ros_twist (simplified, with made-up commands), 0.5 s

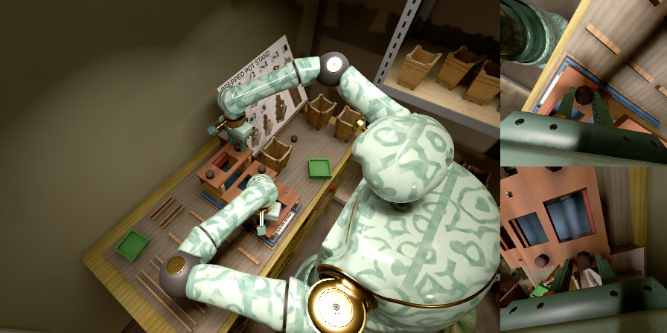R 572 -71 1005, 0 0 -100, 100 -5 0, 43. L 357 77 899, 0 0 -100, 92 38 0, 30. Base. Camera 148 371 1739, 37 -44 -82, -79 -61 -3

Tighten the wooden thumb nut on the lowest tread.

right_twist: {linear: {x: -0.039, y: -0.065, z: 0.055}, angular: {x: 0.00, y: 0.00, z: 0.68}}
right_gripper: {position: 0.043}
left_twist: {linear: {x: -0.001, y: 0.001, z: 0.001}, angular: {x: 0.00, y: 0.00, z: -0.74}}
left_gripper: {position: 0.020}
cmd_vel: {linear: {x: 0.000, y: 0.000}, angular: {z: 0.000}}
